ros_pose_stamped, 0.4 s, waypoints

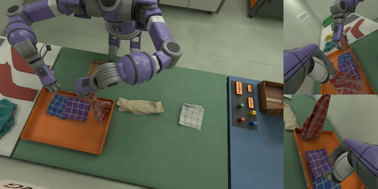R 488 -226 184, 0 0 -100, 77 63 0, 26, tips 15 26 124, 21 68 125, 4 67 125, -13 68 122. L 543 0 307, 2 -10 -99, -15 98 -10, 0, tips 15 -42 123, 21 -55 125, 4 -53 124, -13 -49 122. Base. Camera 784 270 971, -38 -5 -93, -17 99 2
right_pose: {position: {x: 0.4881, y: -0.2255, z: 0.1839}, orientation: {x: 0.427, y: 0.904, z: 0.001, w: 0.001}}
right_gripper: {position: 0.0261}
right_thumb: {thumb_x: 0.0151, thumb_y: 0.0264, thumb_z: 0.1240}
right_index: {index_x: 0.0207, index_y: 0.0676, index_z: 0.1252}
right_middle: {middle_x: 0.0040, middle_y: 0.0674, middle_z: 0.1253}
right_ring: {ring_x: -0.0127, ring_y: 0.0676, ring_z: 0.1215}
left_pose: {position: {x: 0.5426, y: 0.0000, z: 0.3070}, orientation: {x: -0.078, y: 0.996, z: -0.052, w: 0.006}}
left_gripper: {position: 0.0000}
left_thumb: {thumb_x: 0.0146, thumb_y: -0.0425, thumb_z: 0.1226}
left_index: {index_x: 0.0211, index_y: -0.0551, index_z: 0.1254}
left_middle: {middle_x: 0.0041, middle_y: -0.0533, middle_z: 0.1244}
left_ring: {ring_x: -0.0126, ring_y: -0.0493, ring_z: 0.1219}
base: {forward: 0.0000, left: 0.0000, turn_left: 0.000}

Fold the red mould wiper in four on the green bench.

right_pose: {position: {x: 0.4781, y: -0.2285, z: 0.1985}, orientation: {x: 0.404, y: 0.915, z: -0.001, w: 0.001}}
right_gripper: {position: 0.0253}
right_thumb: {thumb_x: 0.0152, thumb_y: 0.0263, thumb_z: 0.1240}
right_index: {index_x: 0.0207, index_y: 0.0683, index_z: 0.1252}
right_middle: {middle_x: 0.0040, middle_y: 0.0680, middle_z: 0.1253}
right_ring: {ring_x: -0.0127, ring_y: 0.0681, ring_z: 0.1216}
left_pose: {position: {x: 0.5415, y: 0.0080, z: 0.3584}, orientation: {x: -0.097, y: 0.992, z: -0.080, w: 0.012}}
left_thumb: {thumb_x: 0.0162, thumb_y: -0.0492, thumb_z: 0.1207}
left_index: {index_x: 0.0207, index_y: -0.0474, index_z: 0.1219}
left_middle: {middle_x: 0.0041, middle_y: -0.0530, middle_z: 0.1238}
left_ring: {ring_x: -0.0126, ring_y: -0.0492, ring_z: 0.1219}
base: {forward: -0.0002, left: 0.0000, turn_left: 0.000}
